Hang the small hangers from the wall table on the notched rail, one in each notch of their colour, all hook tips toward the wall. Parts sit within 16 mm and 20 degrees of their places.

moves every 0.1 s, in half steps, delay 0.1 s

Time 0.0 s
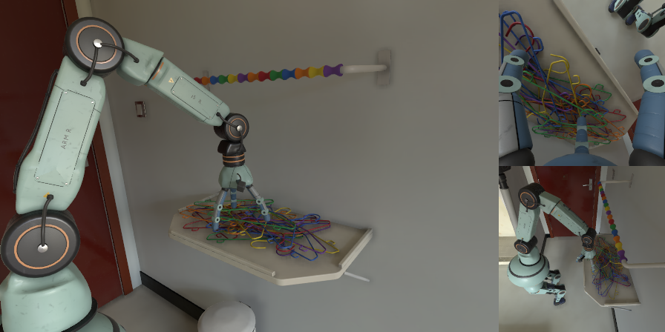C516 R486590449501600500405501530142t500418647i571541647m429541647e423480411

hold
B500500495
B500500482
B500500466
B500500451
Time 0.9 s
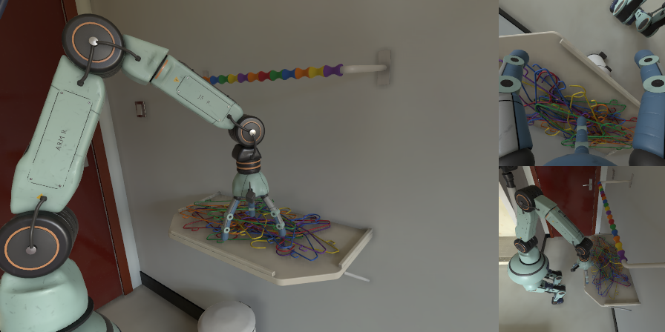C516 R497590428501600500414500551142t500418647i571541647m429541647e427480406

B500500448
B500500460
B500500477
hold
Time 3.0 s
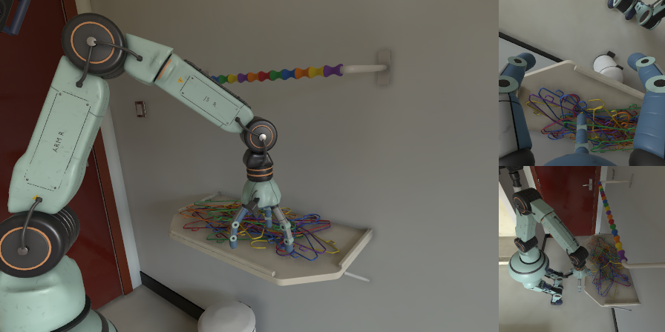C516 R502591417500600500429500571128t500428647i562536647m438536647e430481402

R514508577500552502500t500506500i491495500m509495500
R517510585502558500500t500505500i491494500m509495500
R516512589502562500500t500506500i490494500m510494500
R516510589500564502500t500507500i490494500m510494500
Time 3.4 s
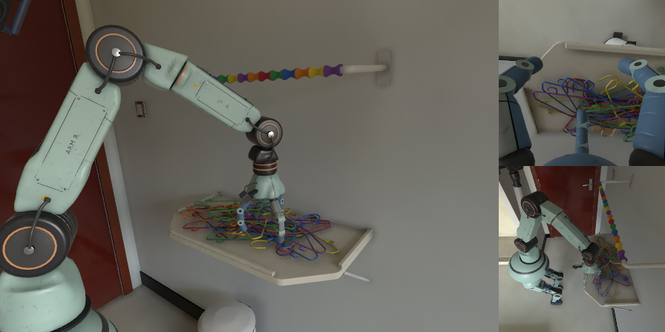C516 R505593435499600501463499593107t500436647i552530647m448530647e435485408

R514510589500564502500t500508500i490495500m510494500
R514510589502562500500t500508500i490494498m510494498
R514510591502562498500t500508500i490494494m510494494
R513512586502562498500t500508500i490494490m510494490
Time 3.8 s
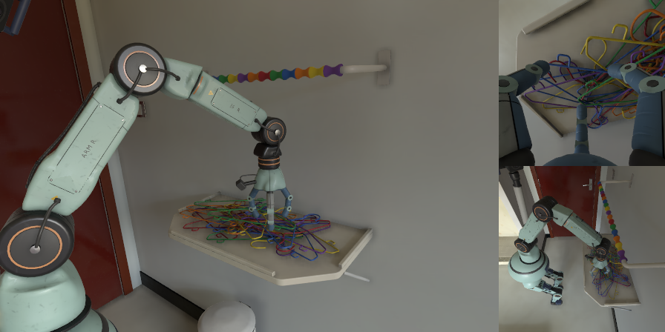C516 R509595455498600501510499599081t500445647i539523646m460523646e441492416

R513514586502564500500t500508500i489494488m511494488
R513514584502564500500t500511494i490494491m510494491
R510514576500558498500t500512491i490495495m510495495
R507514566500550498500t500512489i491495499m509495499
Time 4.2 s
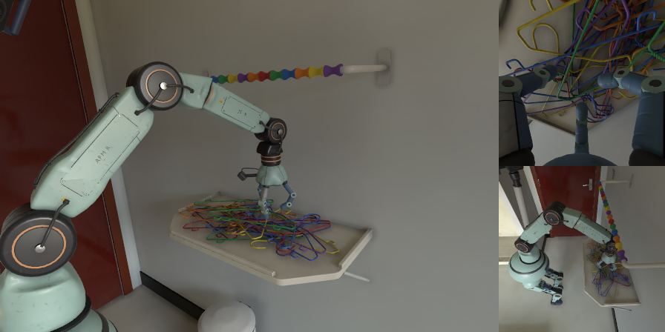C516 R511598473499600502555499584052t500458644i526515633m474515633e446500425

R504514547502536498500t500513491i495497500m505497500
R504514533502526498500i496497500m504497500
R502508516t500507498i496498500m504498500
R501504504500504500500t500505499
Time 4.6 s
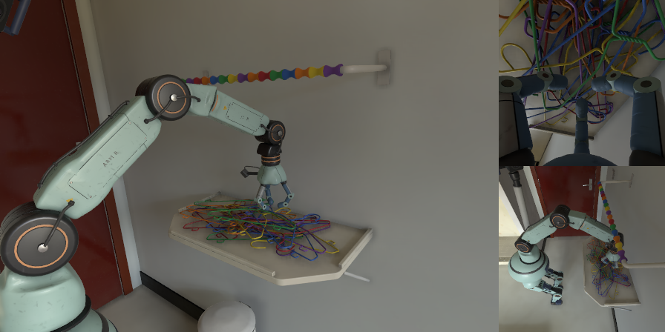C516 R512601483501600502574498567032t500472633i519511633m481511633e448507431

Rt500505500i498499500
Rt500507500
Rt500505498i496497497m504497497
R502506502500502500500t500501499i497498499m503498499
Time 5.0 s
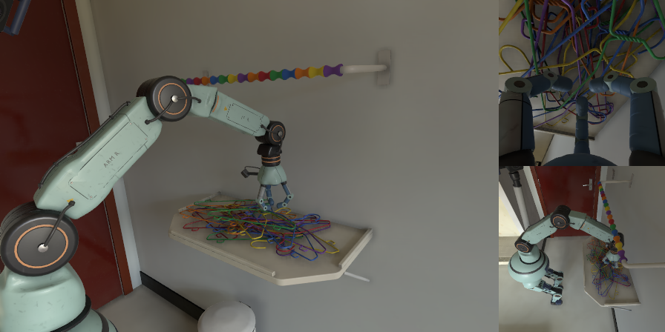C516 R513601483501600502574498567024t500479633i516510633m483510633e449507432

R505514505500506500500t500504497i493496495m507496495
R509522507500510498500t500501501i502501501m498501501
R511526508502512498500
R509528505500512500500
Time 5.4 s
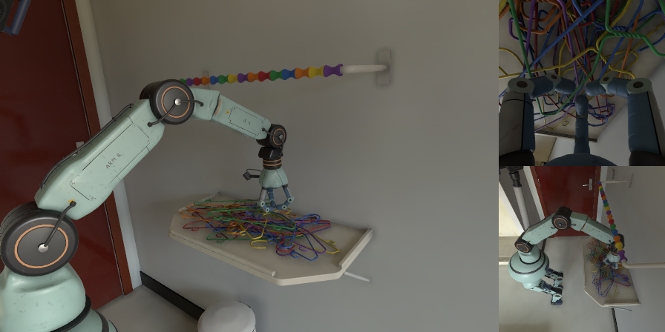C516 R514605484501600503578497563016t500482632i513507630m487507630e450509433

R507524505500512502500
R505520505500510502500
R504514503500506500500
hold
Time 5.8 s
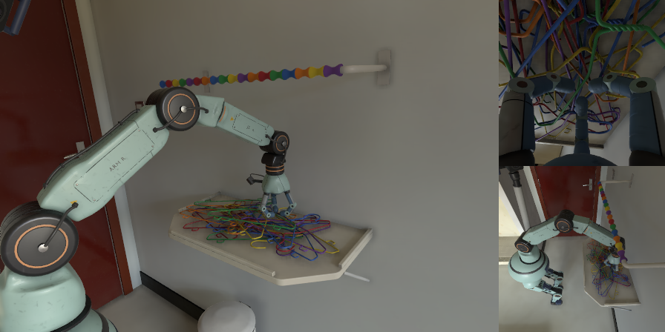C516 R515610485500600502583498556021t500481633i516509632m484509632e452513434

R500502500
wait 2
Rt500505500i496498500m504498500
hold
Rt500505500m504498500
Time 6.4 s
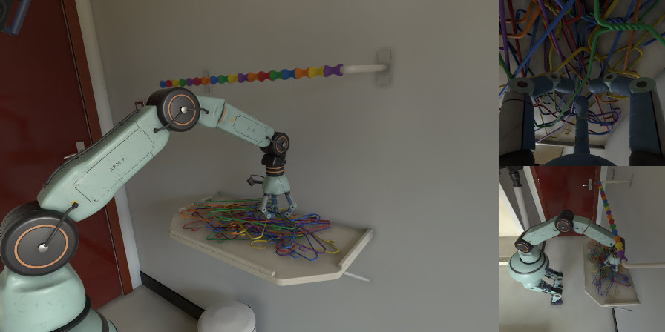C516 R516610485501600502583498556020t500482633i515509632m484509632e452514434

Rt500504500i496498500m504498500
Rt500504500i496498500m504498500
Rt500504500i496498500m504498500
Rt500505500i496498500m504498500
